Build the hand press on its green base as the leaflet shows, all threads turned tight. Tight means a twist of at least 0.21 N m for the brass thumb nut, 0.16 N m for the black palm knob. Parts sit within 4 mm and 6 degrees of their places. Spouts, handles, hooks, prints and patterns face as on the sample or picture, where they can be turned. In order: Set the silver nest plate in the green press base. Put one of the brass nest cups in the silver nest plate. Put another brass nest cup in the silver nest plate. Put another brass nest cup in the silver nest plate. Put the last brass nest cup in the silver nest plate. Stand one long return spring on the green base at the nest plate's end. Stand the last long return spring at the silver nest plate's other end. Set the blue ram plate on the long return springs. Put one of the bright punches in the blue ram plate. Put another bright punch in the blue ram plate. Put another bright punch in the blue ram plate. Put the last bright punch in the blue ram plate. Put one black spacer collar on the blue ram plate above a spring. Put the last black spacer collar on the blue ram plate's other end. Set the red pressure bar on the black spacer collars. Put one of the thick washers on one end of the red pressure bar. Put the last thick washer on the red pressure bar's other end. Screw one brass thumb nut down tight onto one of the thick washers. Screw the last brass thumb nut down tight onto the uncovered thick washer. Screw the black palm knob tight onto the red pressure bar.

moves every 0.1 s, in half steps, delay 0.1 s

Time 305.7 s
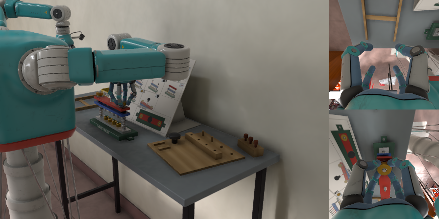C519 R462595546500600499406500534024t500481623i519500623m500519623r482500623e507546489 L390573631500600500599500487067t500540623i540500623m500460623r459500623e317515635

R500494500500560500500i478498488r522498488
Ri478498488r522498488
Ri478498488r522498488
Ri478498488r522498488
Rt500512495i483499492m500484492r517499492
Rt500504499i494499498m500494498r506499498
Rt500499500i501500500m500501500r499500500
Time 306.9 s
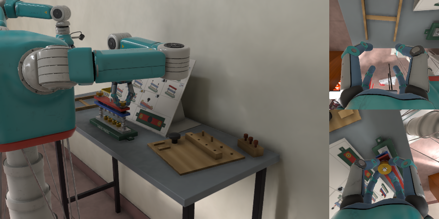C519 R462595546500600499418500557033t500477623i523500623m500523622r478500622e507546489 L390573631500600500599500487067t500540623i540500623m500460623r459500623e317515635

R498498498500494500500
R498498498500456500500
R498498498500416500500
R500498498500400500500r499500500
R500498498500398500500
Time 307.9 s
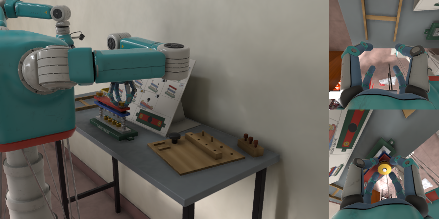C519 R462595546500600499437500422037t500475623i526500623m500525623r474500623e506546489 L390573631500600500599500487067t500540623i540500623m500460623r459500623e317515635

R498498498500398502500
R498498500500396502500
R500496500500396500500
R500496498500398500500
R498498498500398500500
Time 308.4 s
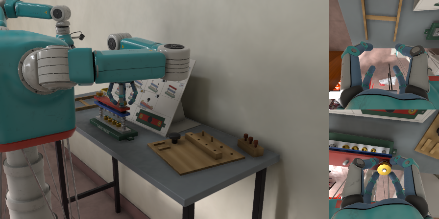C519 R462595546500600499530499405037t500475623i526500623m500525623r474500623e507546489 L390573631500600500599500487067t500540623i540500623m500460623r459500623e317515635

R498498498500396500500
R500498498500396500500
R500498500500396500500
R500498500500398500500
R498496498500398500500
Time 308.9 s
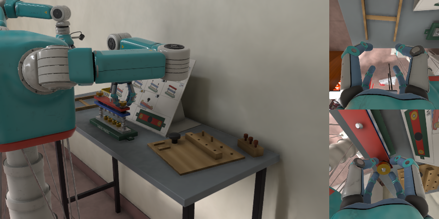C519 R462595546500600499596499472037t500475623i526500623m500525623r474500623e506547489 L390573631500600500599500487067t500540623i540500623m500460623r459500623e317515635

R498496498500396500500
R500498500500396500500
R500498500500396502500
R498498498500398502500
R498498498500398500500
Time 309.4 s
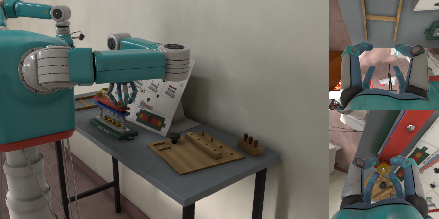C519 R462595546500600500577500564037t500475623i526500623m500525623r474500623e507547489 L390573631500600500599500487067t500540623i540500623m500460623r459500623e317515635

R500498498500396498500
R500496500500396500500
R500496500500396500500
R500498498500398500500
R498498498500398500500
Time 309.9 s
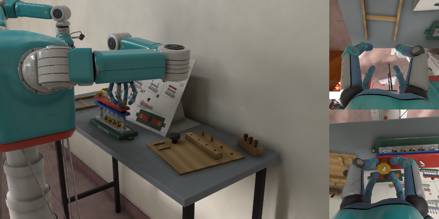C519 R462595546500600500489500599037t500475623i526500623m500525623r474500623e507547489 L390573631500600500599500487067t500540623i540500623m500460623r459500623e317515635

R498498498500404500500t500505500i496500500m500497500r504500500
R498498500500440500500i490500500m500491500r510500500
R500500500t500505500i495500500m500496500
R500500498500496500500t500505500i495500500m500495500r505500500
R500498498500506498500t500502499i497500499m500499499r501500499
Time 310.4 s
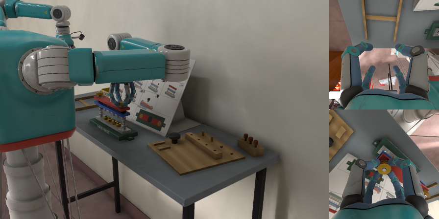C519 R462595546500600500445500584027t500480624i521500624m500520623r481500624e507547489 L390573631500600500599500487067t500540623i540500623m500460623r459500623e317515635

R498498498500544498500t500507497i488500495m500490496r509500495
R498498500500584500500t500511494i482500491m500483491r517500491
R500498500500600500500m500483492
R500498500500602500500m500485493r515500493
R498496500502604500500
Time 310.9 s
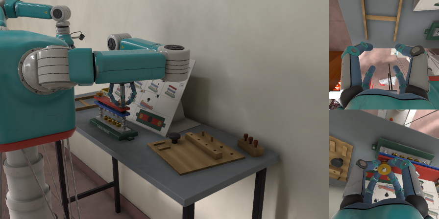C519 R462595546500600499514501599024t500481623i519500623m500518622r482500622e506547489 L390573631500600500599500487067t500540623i540500623m500460623r459500623e317515635

R498496500502604500500
R500496500500604500500t500512494i482500491m500483492r517500491
R498496500500604500500t500513493i480500489m500481490r519500489
R498496500500604500500t500515492i477500488m500479489r521500488
R498496500502602500500i478500488
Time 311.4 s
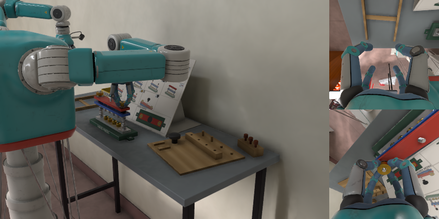C519 R462595545500600499586500552023t500481622i519500623m500518622r482500622e506548489 L390573631500600500599500487067t500540623i540500623m500460623r459500623e317515635

R500496500502602500500t500514493
R500496500500604500500e500492500
R500496502500604500500
R500496502500604498500
R500496500500604498500
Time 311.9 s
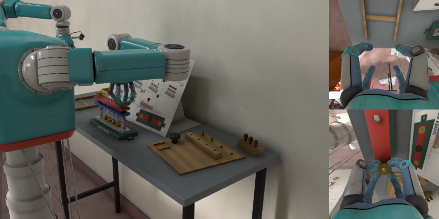C519 R462595545500600499590500457023t500481622i519500623m500518622r482500622e507547489 L390573631500600500599500487067t500540623i540500623m500460623r459500623e317515635

R500496502500602500500 L498498500
R500496502502602500500
R500496500502604498500
R500496500500604498500
R500496502500604500500
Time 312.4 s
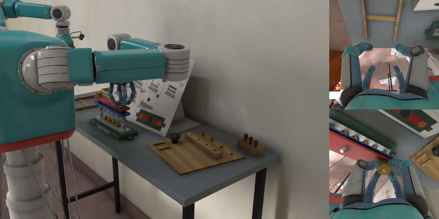C519 R462595545500600500515500401023t500482622i519500623m500518622r482500622e507547489 L390573631500600500599500487067t500540623i540500623m500460623r459500623e317515635

R500496500500604500500
R502496500500604500500
R502496500500604498500
R500494500500604498500t500512494i480501490m500481490r519501490
R500494500500602500500t500514493i478501488m500479488r521501488
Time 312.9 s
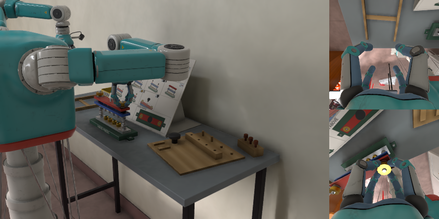C519 R462595546500600499420500441023t500482622i519500623m500518622r482500622e507547489 L390573631500600500599500487067t500540623i540500623m500460623r459500623e317515635

R502496500500604500500i478501488r521501488
R500496500500604498500i478501488r521501488
R500494500500602498500i478501488r521501488
R500494500502604500500
R500494498502596500500t500512494i480501489m500481490r519501490
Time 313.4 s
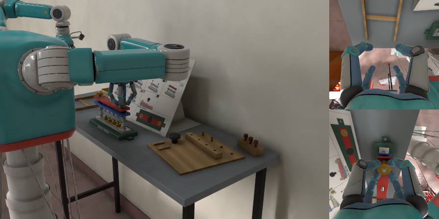C519 R462595546500600500406500534023t500482622i519500623m500518622r482500622e507547489 L390573631500600500599500487067t500540623i540500623m500460623r459500623e317515635

R500494498500560500500t500514493i478501488m500479488r521501489
Rt500512494i481501490m500482490r518501491
Rt500509496i484501493m500485493r515501493
R500494500500500500500i484501493r515501493
Ri484501493r515501493
Rt500507497i487501495m500488495r511501495
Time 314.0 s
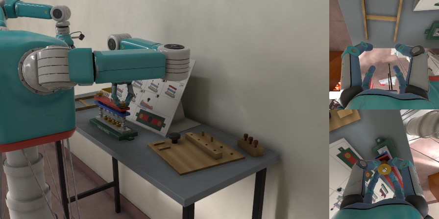C519 R462595546500600500418500557027t500480623i521500624m500520623r481500623e507547489 L390573631500600500599500487067t500540623i540500623m500460623r459500623e317515635

R500496498t500503499i495500498m500496498r504500498
Rt500499500i501500500m500501500r499500500
Rt500498500i502500500m500502500r498500500
Rt500497500i503500500m500503500r497500500
Rt500496500i504500500m500504500r496500500
hold
Rr496500500
Rt500498500m500502500
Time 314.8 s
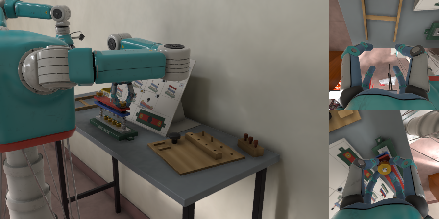C519 R462595546500600500418500557035t500476623i525500624m500524623r476500623e507547489 L390573631500600500599500487067t500540623i540500623m500460623r459500623e317515635

hold
R498498500500494500500
R498498500500456500500i501500499
R500496498500418500500
R500496498500402500500
R498498498500398500500
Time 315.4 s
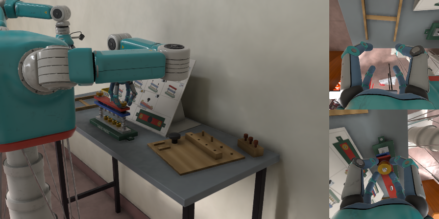C519 R462595546500600499402500519037t500474623i526500623m500525623r475500623e507547489 L390573631500600500599500487067t500540623i540500623m500460623r459500623e317515635

R498498500500396500500
R500498500500396500500
R500498498500396500500
R498498498500396500500
R498496498500398500500
